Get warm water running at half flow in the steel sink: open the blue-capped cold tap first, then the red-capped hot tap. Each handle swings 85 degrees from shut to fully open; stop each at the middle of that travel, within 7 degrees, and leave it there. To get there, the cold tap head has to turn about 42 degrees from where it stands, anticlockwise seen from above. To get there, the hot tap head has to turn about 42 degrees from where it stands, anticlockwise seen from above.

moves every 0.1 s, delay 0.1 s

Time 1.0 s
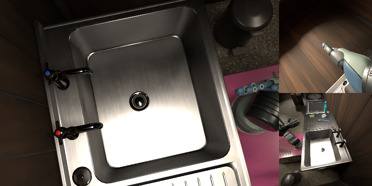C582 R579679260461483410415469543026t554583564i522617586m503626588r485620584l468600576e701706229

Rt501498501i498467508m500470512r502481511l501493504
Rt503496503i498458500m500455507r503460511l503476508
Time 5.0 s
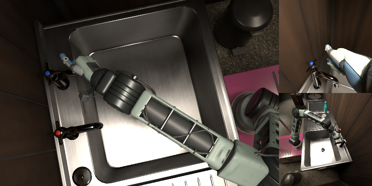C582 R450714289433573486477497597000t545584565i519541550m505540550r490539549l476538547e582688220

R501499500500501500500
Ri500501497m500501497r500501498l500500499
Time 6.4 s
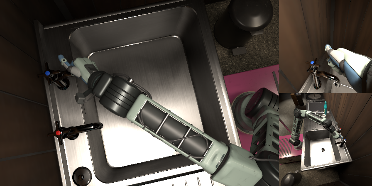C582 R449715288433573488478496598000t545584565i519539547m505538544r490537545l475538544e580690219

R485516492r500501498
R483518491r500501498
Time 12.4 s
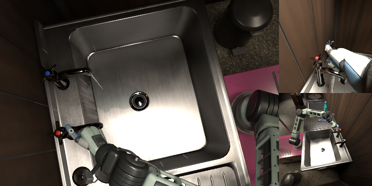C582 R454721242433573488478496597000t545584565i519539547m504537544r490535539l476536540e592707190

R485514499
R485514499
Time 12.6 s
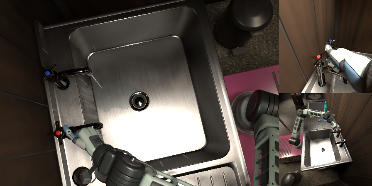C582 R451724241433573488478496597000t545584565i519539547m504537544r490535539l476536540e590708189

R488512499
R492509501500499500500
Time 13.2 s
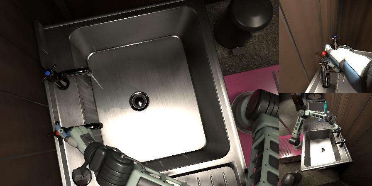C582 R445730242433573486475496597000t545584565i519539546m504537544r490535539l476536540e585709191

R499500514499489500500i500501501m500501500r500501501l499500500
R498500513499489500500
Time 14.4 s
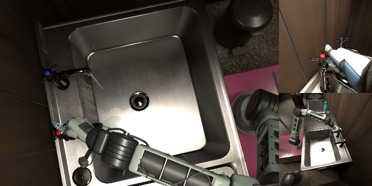C582 R445730246438573473455495589000t545584565i519538545m504537544r490535539l475536539e589694206

R518483504499500500500i500502500r500501499
R523478505498503501500i500501500m500501500r500501501l500500501
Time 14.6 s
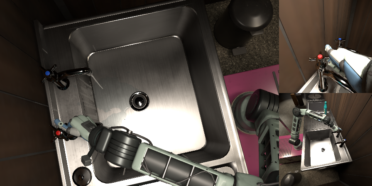C582 R448728247438573472455496589000t545584565i519539547m504537544r490535539l475536539e592692207

R527474506498507501500r500501502
R533470505497510501500t502499501i500499509m500499511r500498512l501498509
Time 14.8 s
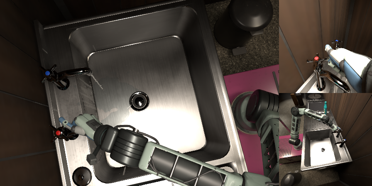C582 R452723248437572472457497590000t545584565i519539547m504537544r490535539l475536539e596691207

R538468503497512502500t505498501i500507528m500507533r500504532l500504525
R537470502498511502500t506498501i500526538m500526544r499527545l498519534
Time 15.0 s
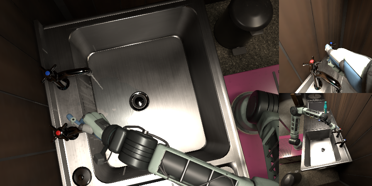C582 R459717249434571476463498593000t546584565i519539549m504537546r490535543l476535542e601692203

R531475501498507501500t506498501i501529530m500534536
R524480502499504500500t505498501m500527517
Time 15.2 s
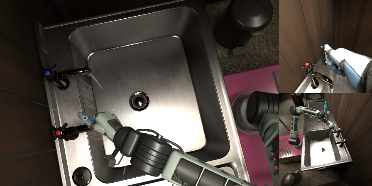C582 R467710250431570480471499596000t549582566i518544575m504542576r490538572l476538564e606695198

R518485501i500510503m500513505r499510504l500507503
R510492500500500500500m500505501r500506502l499505501
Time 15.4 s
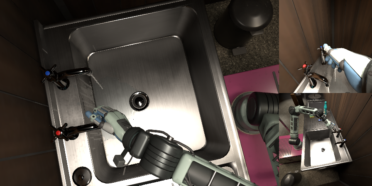C582 R472706250430570482475500597000t553581567i519564588m504566592r489559587l474553575e610695197

hold
hold
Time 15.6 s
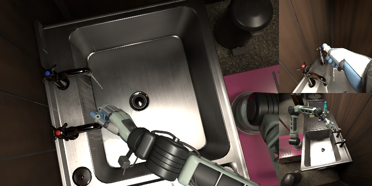C582 R475704250430570482475500597000t554580567i519567588m504569593r489563589l474555576e612695196

Rr500501500l500501500
hold
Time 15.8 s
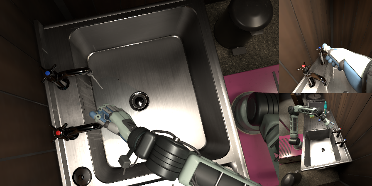C582 R475704250430570482475500597000t554580567i519568588m504570593r489565589l473557576e612695197

hold
hold
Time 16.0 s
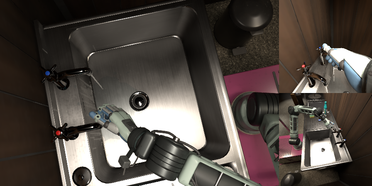C582 R475704250431570482475500597000t554580567i519568588m504570593r489565589l473558576e612695196

R501499500
hold
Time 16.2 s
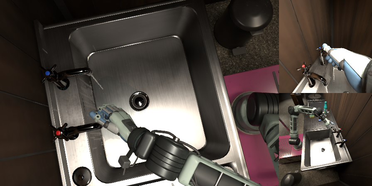C582 R475704250431570482475500597000t554580567i519568588m504570593r489566589l473558576e612695196

hold
hold
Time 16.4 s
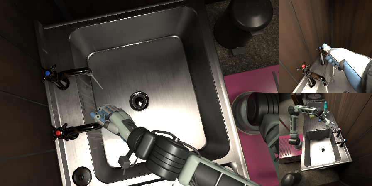C582 R475704250431570482475500597000t554580567i519568588m504570593r489566589l473558576e612695196

hold
hold
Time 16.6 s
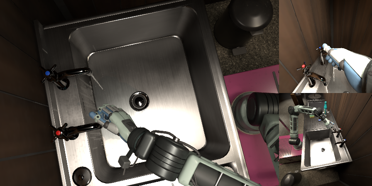C582 R475704250431570482475500597000t554580567i519568588m504570593r489566589l473558576e612695196

hold
hold
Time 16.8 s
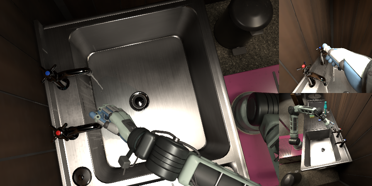C582 R475704250431570482475500597000t554580567i519568588m504570593r489566589l473558576e612695196

hold
hold
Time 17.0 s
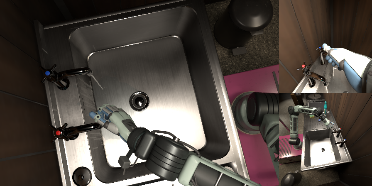C582 R475704250431570482475500597000t554580567i519568588m504570593r489566589l473558576e612695196

hold
hold
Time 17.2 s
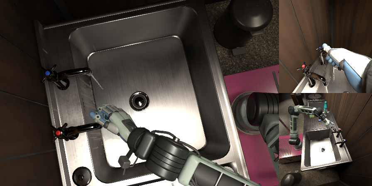C582 R475704250431570482475500597000t554580567i519568588m504570593r489566589l473558576e612695196

hold
hold
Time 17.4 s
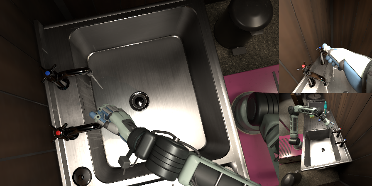C582 R475704250431570482475500597000t554580567i519568588m504570593r489566589l473558576e612695196

hold
hold
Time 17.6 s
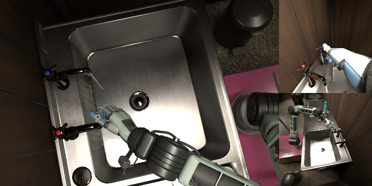C582 R475704250431570482475500597000t554580567i519568588m504570593r489566589l473558576e612695196

hold
hold
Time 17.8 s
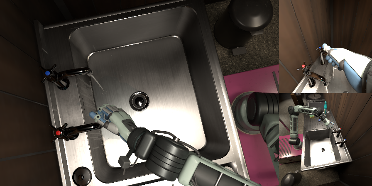C582 R475704250431570482475500597000t554580567i519568588m504570593r489566589l473558576e612695196

hold
hold
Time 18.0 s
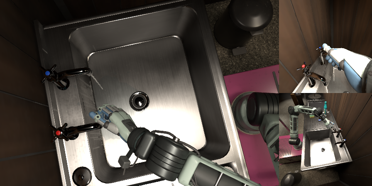C582 R475704250431570482475500597000t554580567i519568588m504570593r489566589l473558576e612695196

hold
hold
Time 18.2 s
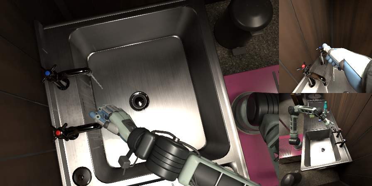C582 R475704250431570482475500597000t554580567i519568588m504570593r489566589l473558576e612695196

done
